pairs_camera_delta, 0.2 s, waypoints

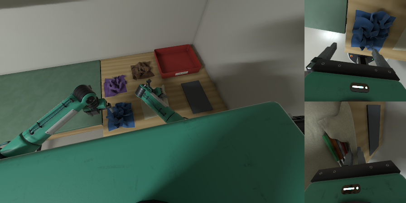R 91 -34 890, 75 15 65, 63 -47 -62, 14. L -303 66 722, -1 46 89, 98 -19 11, 110. Base. Head -12 62. Camera 832, 0 -46 -89

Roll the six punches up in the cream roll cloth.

R: position x=+0 y=+0 z=+0 rotation rx=+0.1 ry=+0.0 rz=+0.0 grip=-5 | L: position x=+0 y=+0 z=+0 | base forward=+0 left=+0 turn_left=+0.0
